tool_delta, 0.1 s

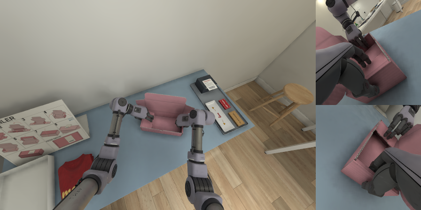R 155 763 272, 6 99 11, -98 5 17, 3, tips 14 32 124, 21 50 125, 5 50 124, -12 43 55, -28 40 51. L -81 736 310, 27 96 6, -95 26 18, 59, tips 15 -10 124, 24 -84 125, 5 -84 125, -11 -40 66, -27 -38 59. Base. Camera 794, 0 87 50, 100 0 0

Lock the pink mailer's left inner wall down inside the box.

R504499505500501500497t505532486i499484492m500485491r500500501l500499500 L501500501500500500499t500500500i500501500m500500500r500500500l500500500
